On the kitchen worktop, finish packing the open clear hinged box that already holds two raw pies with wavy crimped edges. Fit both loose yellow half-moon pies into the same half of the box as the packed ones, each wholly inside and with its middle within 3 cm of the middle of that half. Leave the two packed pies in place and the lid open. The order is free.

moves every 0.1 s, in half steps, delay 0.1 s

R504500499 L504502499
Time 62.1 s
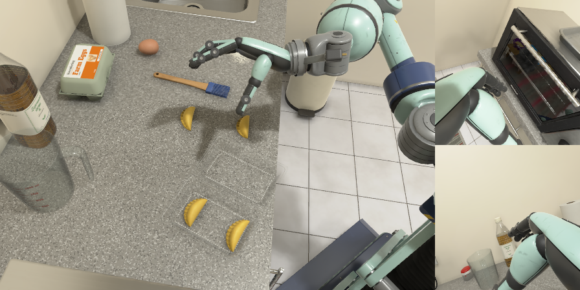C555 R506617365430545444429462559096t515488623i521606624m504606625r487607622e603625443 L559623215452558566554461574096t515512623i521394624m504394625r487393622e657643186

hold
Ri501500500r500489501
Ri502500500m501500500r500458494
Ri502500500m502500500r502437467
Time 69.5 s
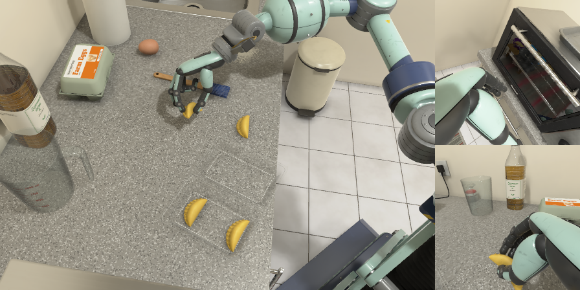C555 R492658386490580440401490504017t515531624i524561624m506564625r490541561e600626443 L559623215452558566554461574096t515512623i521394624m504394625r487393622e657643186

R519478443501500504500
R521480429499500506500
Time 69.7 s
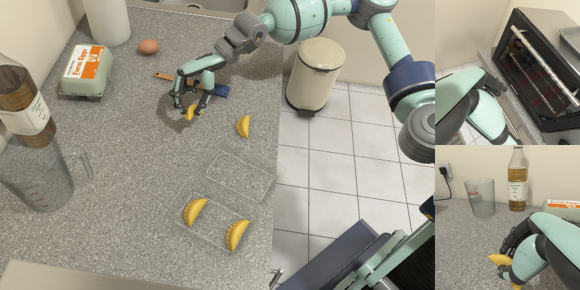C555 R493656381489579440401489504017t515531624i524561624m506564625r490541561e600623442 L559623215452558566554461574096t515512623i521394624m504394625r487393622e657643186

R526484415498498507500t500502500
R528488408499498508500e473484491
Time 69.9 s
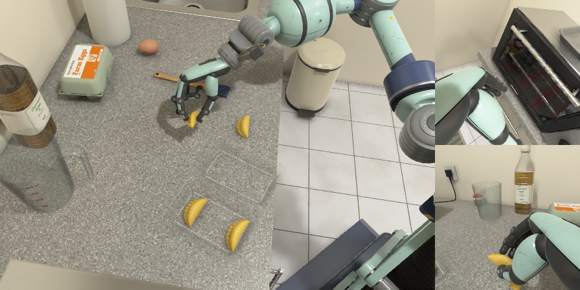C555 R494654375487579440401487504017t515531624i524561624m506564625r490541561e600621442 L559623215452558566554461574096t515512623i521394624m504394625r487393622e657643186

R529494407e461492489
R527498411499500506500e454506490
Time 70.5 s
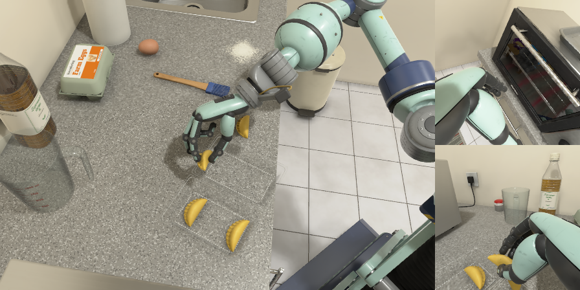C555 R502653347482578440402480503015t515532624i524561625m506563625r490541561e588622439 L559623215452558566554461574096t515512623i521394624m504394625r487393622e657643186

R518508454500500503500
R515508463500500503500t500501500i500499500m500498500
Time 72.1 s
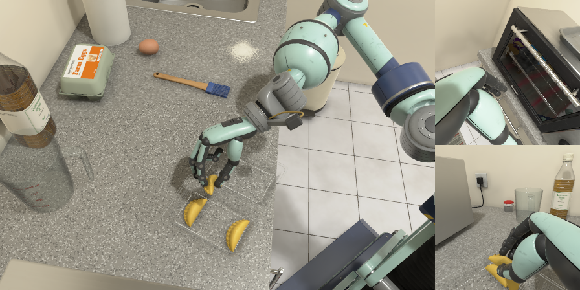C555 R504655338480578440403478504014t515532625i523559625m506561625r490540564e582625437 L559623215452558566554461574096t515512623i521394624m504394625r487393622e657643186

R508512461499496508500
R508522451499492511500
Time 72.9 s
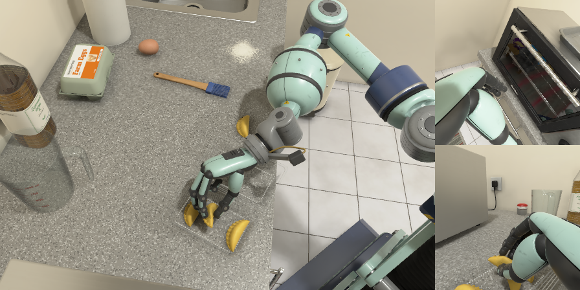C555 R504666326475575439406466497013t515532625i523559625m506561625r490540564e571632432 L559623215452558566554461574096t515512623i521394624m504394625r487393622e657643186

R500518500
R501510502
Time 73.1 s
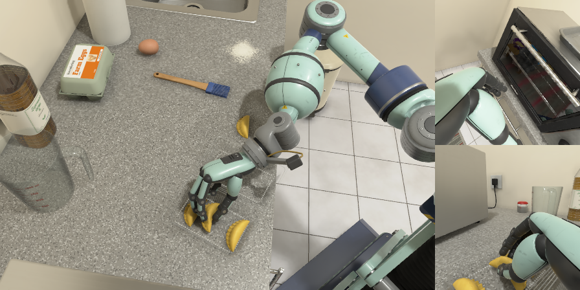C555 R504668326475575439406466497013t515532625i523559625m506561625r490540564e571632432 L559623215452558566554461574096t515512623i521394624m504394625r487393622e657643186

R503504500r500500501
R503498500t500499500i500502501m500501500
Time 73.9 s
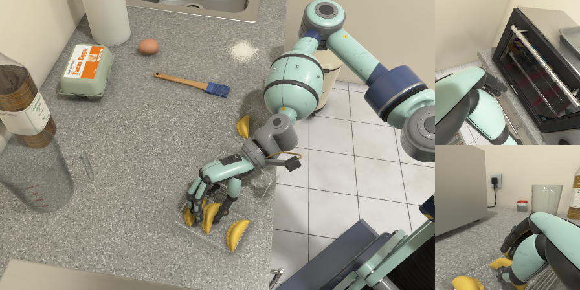C555 R503669326475575439406466497024t515527625i523566625m506566625r490540566e571633432 L559623215452558566554461574096t515512623i521394624m504394625r487393622e657643186

hold
R504484499
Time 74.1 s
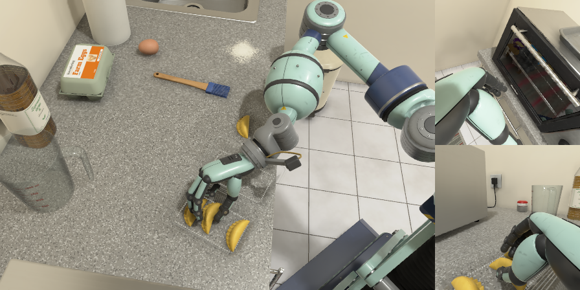C555 R504669326475575439406466497024t515527625i523566625m506567625r490540566e571633432 L559623215452558566554461574096t515512623i521394624m504394625r487393622e657643186

R503468500
R503452508
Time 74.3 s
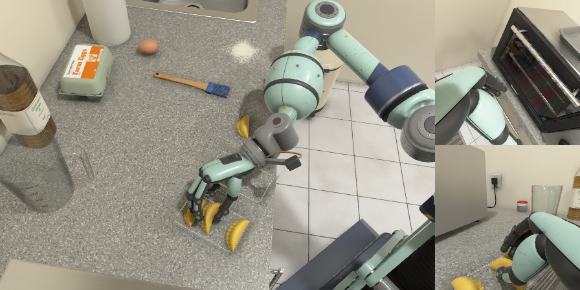C555 R504667326475575439406466497025t515527625i523566625m506567625r490540566e571632433 L559623215452558566554461574096t515512623i521394624m504394625r487393622e657643186

R507442520502500499500t500499500i500501500m500501500
R515446546501498494500t500495500i500505500m500505500
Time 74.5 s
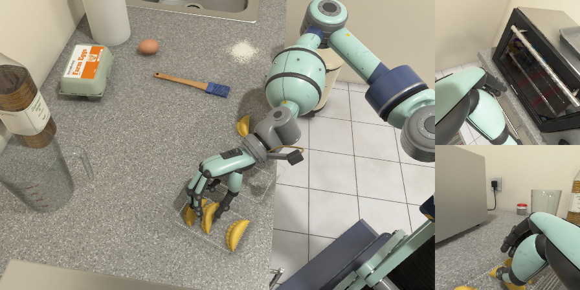C555 R504661327475575439406466497025t515527625i523566625m506567625r490540566e574630434 L559623215452558566554461574096t515512623i521394624m504394625r487393622e657643186

R522458574501496492500t500492500i500508500m500508500
R526470593501496492500t500493500i500507500m500507500
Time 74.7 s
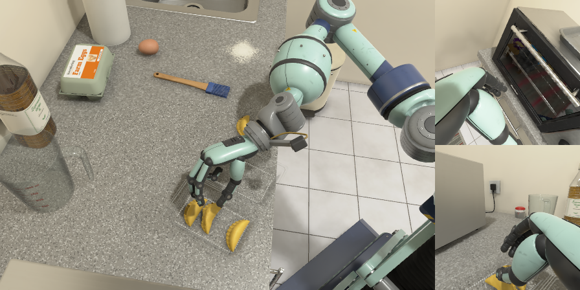C555 R505656333478576439405469496030t515524625i523569625m506570625r490540566e583624437 L559623215452558566554461574096t515512623i521394624m504394625r487393622e657643186

R528480599501496492500e611418513
R525488589501496492500t500498500e592422498
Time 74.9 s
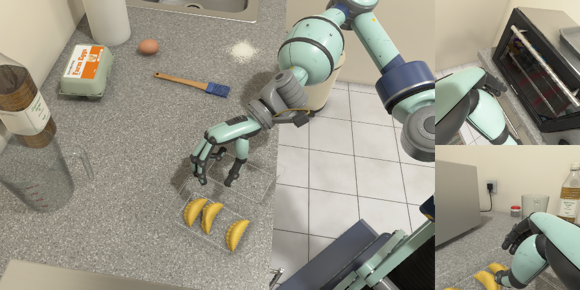C555 R507654341480577439404471495039t515520625i523574625m506574625r490540566e590619439 L559623215452558566554461574096t515512623i521394624m504394625r487393622e657643186

R519492574500498493500e566456497
R516496571501500494500e547512509
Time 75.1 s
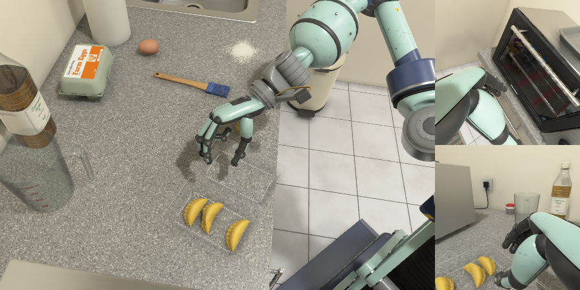C555 R511652353484578439403475493041t515519625i523575625m506575625r490540566e605609439 L559623215452558566555461574096t515512623i521394624m504394625r487393622e657643186

R519500584501498492500e547562525
R526502596501496492500e549584528
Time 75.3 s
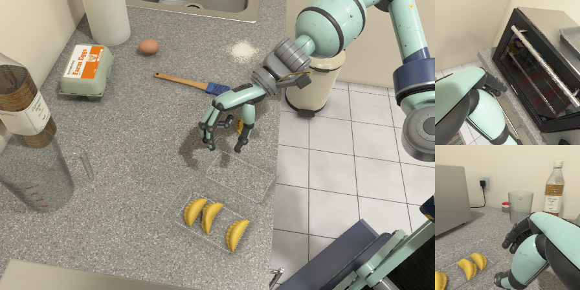C555 R512652361486578439403477493042t515519625i523575625m506575625r490540566e612614441 L559623215452558566554461574096t515512623i521394624m504394625r487393622e657643186

R531502600500494490500e543592523
R530506595501494489500e532582516
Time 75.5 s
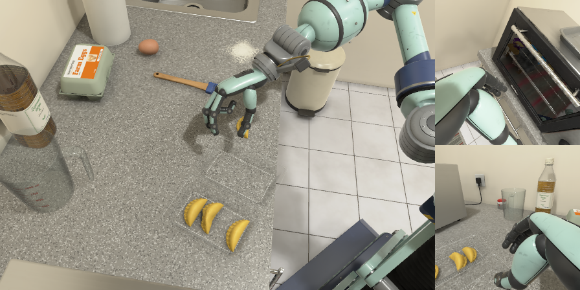C555 R514652369489578439403479492042t515519625i523575625m506575625r490540566e616619443 L559623215452558566554461574096t515512623i521394624m504394625r487393622e657643186

R526510586503494490500
R522512579503496490500
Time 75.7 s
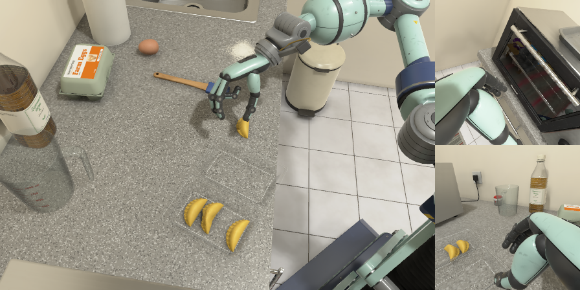C555 R518652382494578438402484489042t515519625i523575625m506575625r490540566e623631445 L559623215452558566555461574096t515512623i521394624m504394625r487393622e657643186

R521514570502498493500
R519518561502498493500
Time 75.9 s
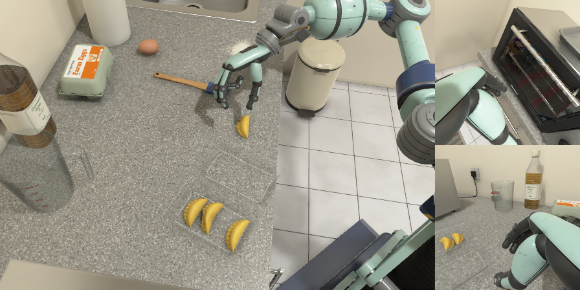C555 R519653388497579438402486488042t515519625i523575625m506575625r490540566e624632445 L559623215452558566554461574096t515512623i521394624m504394625r487393622e657643186

R514524545
R510528530500498497500
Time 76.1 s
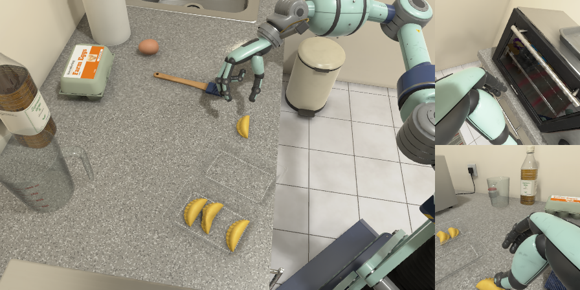C555 R522656396499579439402489487042t515519625i523575625m506575625r490540566e627636445 L559623215452558566554461574096t515512623i521394624m504394625r487393622e657643186

R507520515
R504508505502500499500
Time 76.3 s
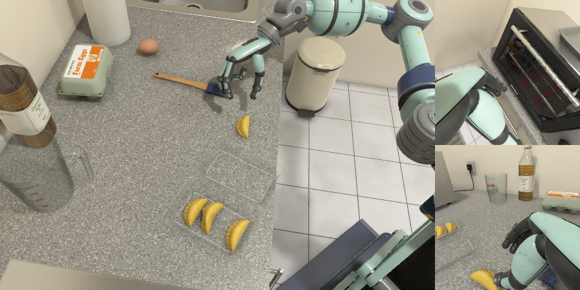C555 R522659399500579439402489486042t515519625i523575625m506575625r490540566e628637445 L559623215452558566554461574096t515512623i521394624m504394625r487393622e657643186

hold
hold
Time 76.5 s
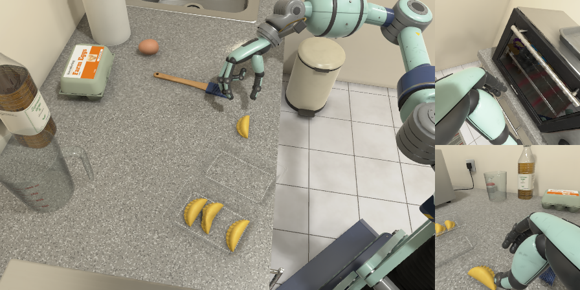C555 R522659399501579439402490486042t515519625i523575625m506575625r490540566e628637445 L559623215452558566554461574096t515512623i521394624m504394625r487393622e657643186

R505506484500498500500
R507514467500496500500
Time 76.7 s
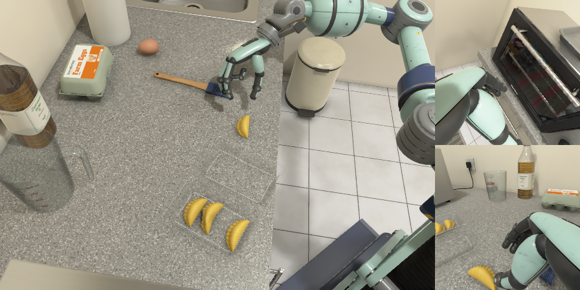C555 R522659399501579439402490486042t515519625i523575625m506575625r490540566e628637445 L559623215452558566554461574096t515512623i521394624m504394625r487393622e657643186

R510522457500496500500
R510526457500496500500
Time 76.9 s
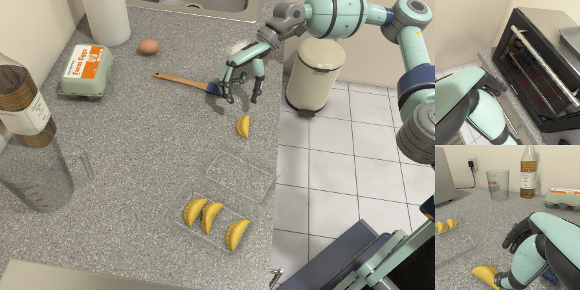C555 R523661395502580439402490484042t515519625i523575625m506575625r490540566e627636445 L559623215452558566554461574096t515512623i521394624m504394625r487393622e657643186

R508530461498496501500
R508532468
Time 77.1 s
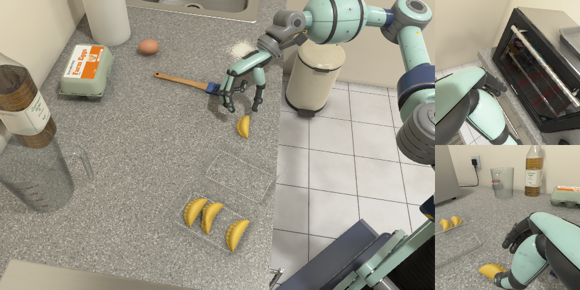C555 R524664390503580439402490483042t515519625i523575625m506575625r490540566e627637445 L559623215452558566554461574096t515512623i521394624m504394625r487393622e657643186

R507530477
R507528482
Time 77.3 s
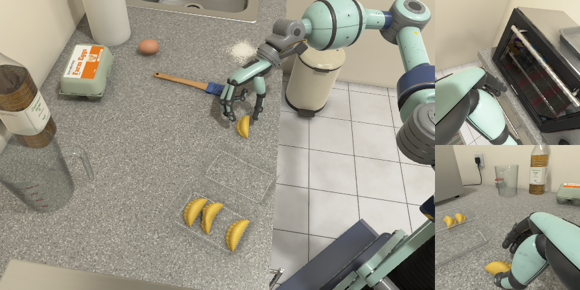C555 R524668387503579439402490482042t515519625i523575625m506575625r490540566e627637445 L559623215452558566554461574096t515512623i521394624m504394625r487393622e657643186

R506524488
R505518494
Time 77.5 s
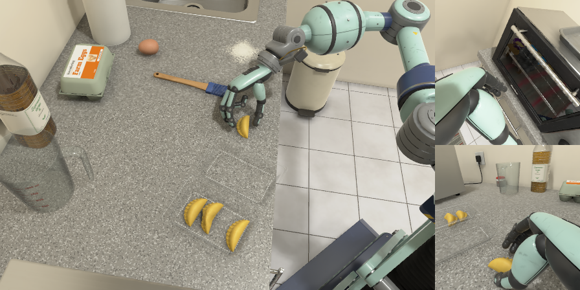C555 R525670386503579439402490482042t515519625i523575625m506575625r490540566e627637445 L559623215452558566554461574096t515512623i521394624m504394625r487393622e657643186

R503510498
R503508498
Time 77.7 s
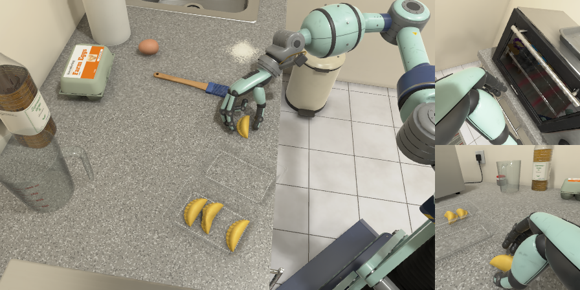C555 R525671385503579439402490482041t516519625i523575625m506575625r490540566e627637445 L559623215452558566554461574096t515512623i521394624m504394625r487393622e657643186

hold
Rt498499500
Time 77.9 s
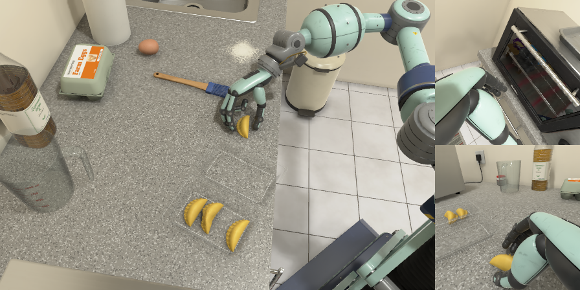C555 R525671385503579439402490482041t517519624i523575625m506576625r490540566e627637445 L559623215452558566554461574096t515512623i521394624m504394625r487393622e657643186

Rt498502500i500499500m500498500
R503504498t498505500i500495500m500495500
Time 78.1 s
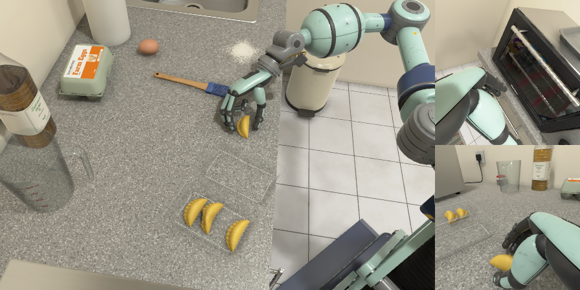C555 R525671385503579439402490482041t517519624i523575625m506575625r490540566e626637445 L559623215452558566554461574096t515512623i521394624m504394625r487393622e657643186

R503500498t498507500i500492500m500491500
Rt498509500i500490500m500499500
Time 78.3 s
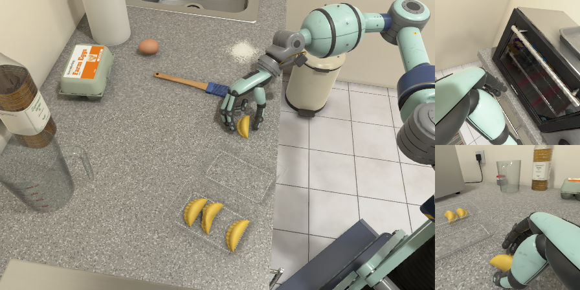C555 R524671385503579439402490482037t516521625i523572625m506575626r490540566e626637445 L559623215452558566554461574096t515512623i521394624m504394625r487393622e657643186

Rt499504500i500495500m500502500
Rt500504500i500495500
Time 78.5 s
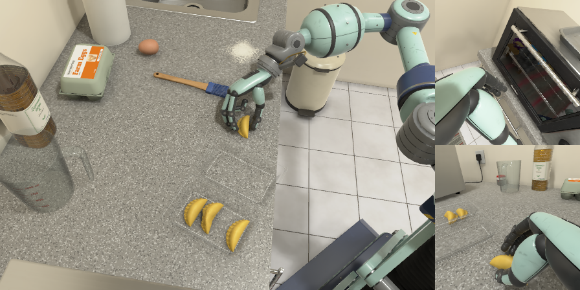C555 R524671385503579439402490482027t515527625i523566625m506571625r490540566e627637445 L559623215452558566554461574096t515512623i521394624m504394625r487393622e657643186

Rt500501500i500499500m500498500
Rt500504499i500499500m500495500r500500498
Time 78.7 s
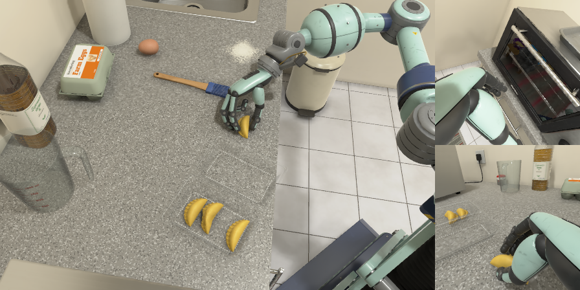C555 R525671385503579439402490482027t515528625i523564625m507574625r490540566e627637445 L559623215452558566554461574096t515512623i521394624m504394625r487393622e657643186

R503498498i500499500r500500497
R503488498500502500500t500504499m500496499r500500497
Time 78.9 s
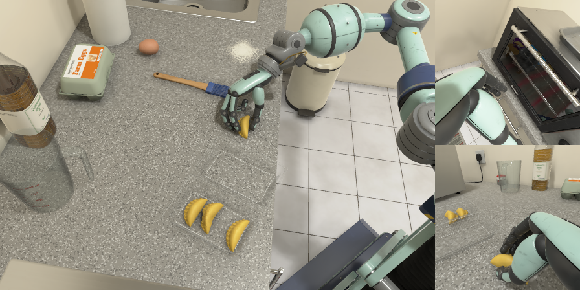C555 R525671385503579439402490482023t515529624i523563625m507571625r490540565e627637445 L559623215452558566554461574096t515512623i521394624m504394625r487393622e657643186

R503474498500508500500i500498499r500500497
R504462495501516502500r500501498
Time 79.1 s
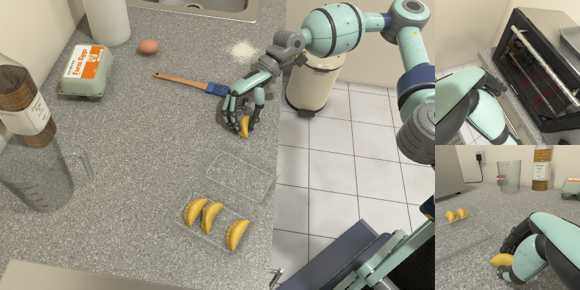C555 R525670385502579439402490484020t515531624i523563625m507568625r490540563e627635445 L559623215452558566554461574096t515512623i521394624m504394625r487393622e657643186

R504454489501524502500r500501498
R505456484500526500500i500499500
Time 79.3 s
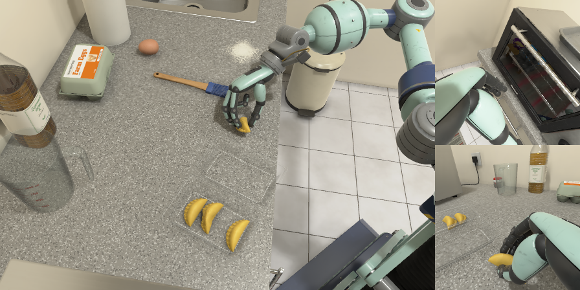C555 R524665384498580439401490491019t515532624i523562625m507568625r490541561e629629444 L559623215452558566554461574096t515512623i521394624m504394625r487393622e657643186

R505462481498522501500
R503478488498512501500
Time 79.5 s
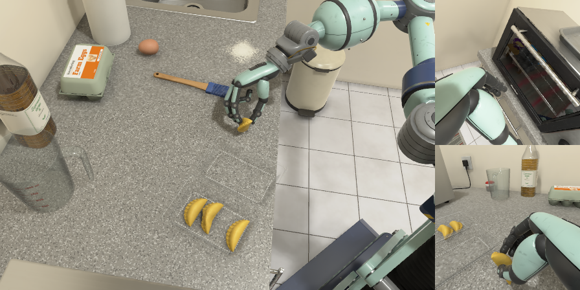C555 R524661383492580440400490500018t515532624i524562625m507568625r490541561e631621442 L559623215452558566554461574096t515512623i521394624m504394625r487393622e657643186

R504492495m500499500
hold
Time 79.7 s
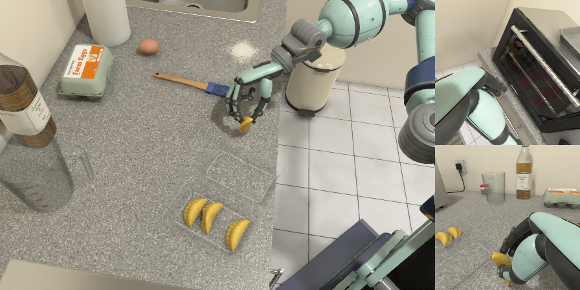C555 R524659382490579440401490504018t515532624i524562625m507568625r490541561e631620442 L559623215452558566554461574096t515512623i521394624m504394625r487393622e657643186

Rt500502500
R503500500i500499500
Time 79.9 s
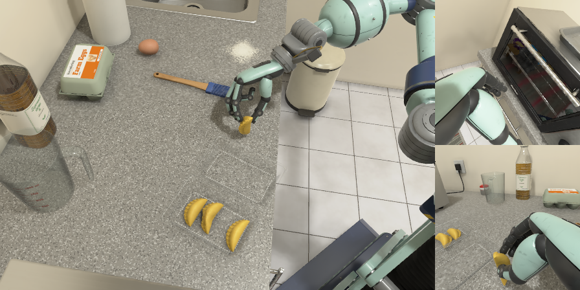C555 R524659382490579440401490504018t515532624i524562625m507567624r490541561e631620442 L559623215452558566554461574096t515512623i521394624m504394625r487393622e657643186

hold
Ri500498500m500499500
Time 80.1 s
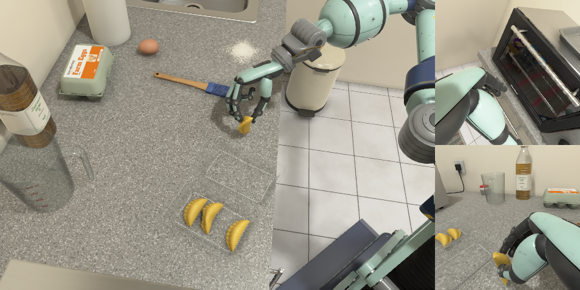C555 R524659382490579440401490504017t515533624i524562625m507567624r490541561e631620442 L559623215452558566554461574096t515512623i521394624m504394625r487393622e657643186

hold
Rt500502499
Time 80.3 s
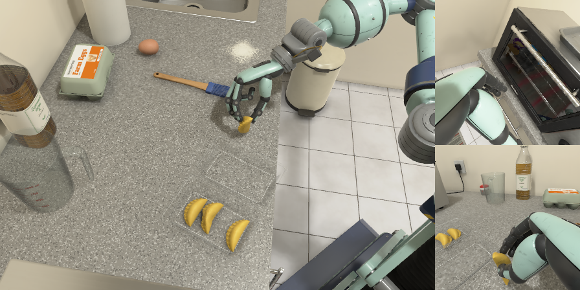C555 R524659382490579440401490504016t515533624i524561625m507566624r490541561e631620442 L559623215452558566554461574096t515512623i521394624m504394625r487393622e657643186

R502496493m500499500
R497486477500500503500
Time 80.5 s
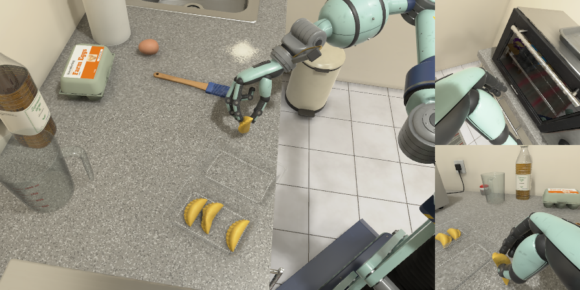C555 R524659382490579440401490504015t515533624i524561625m507566624r490541561e631620442 L559623215452558566554461574096t515512623i521394624m504394625r487393622e657643186

R491480459501500504500
R486480443501500504500
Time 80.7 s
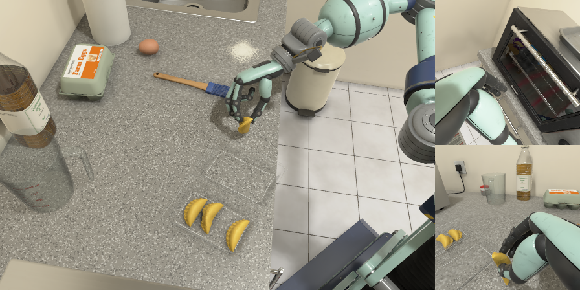C555 R523657379489579440401489504015t515534623i524561625m507565624r490541561e629616441 L559623215452558566554461574096t515512623i521394624m504394625r487393622e657643186

R484482429499500506500e436448489
R481486416500498507500e421462490
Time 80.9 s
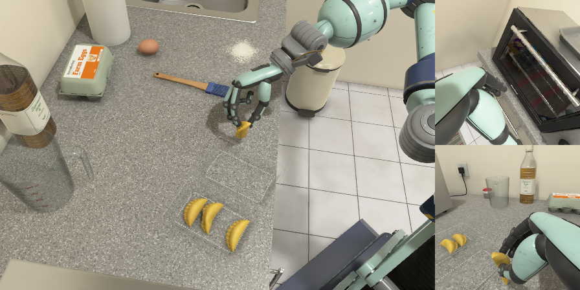C555 R521655372488579440401488504014t515534623i524561625m507565624r490541561e623610440 L559623215452558566554461574096t515512623i521394624m504394625r487393622e657643186

R480492412500498507500e410480494
R479498413499498506500e402506500
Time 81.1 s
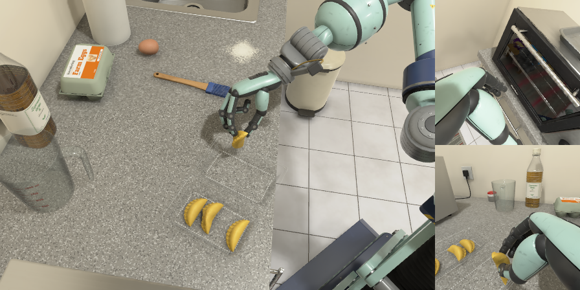C555 R519654363486580441401485503014t515534623i524561625m507565624r490541561e615607439 L559623215452558566554461574096t515512623i521394624m504394625r487393622e657643186

R479498420498500507500e400532504
R481502426498500507500
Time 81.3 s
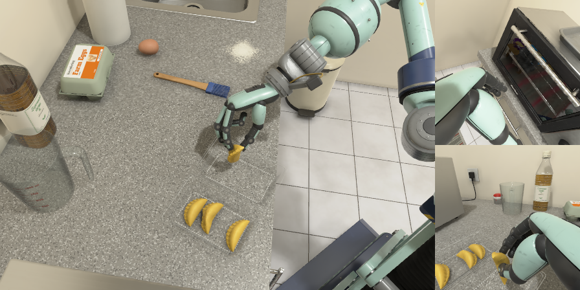C555 R516653354485579441401483503014t515534623i524561625m507565624r490541561e606609439 L559623215452558566554461574096t515512623i521394624m504394625r487393622e657643186

R485502434498500507500
R486504443499502506500
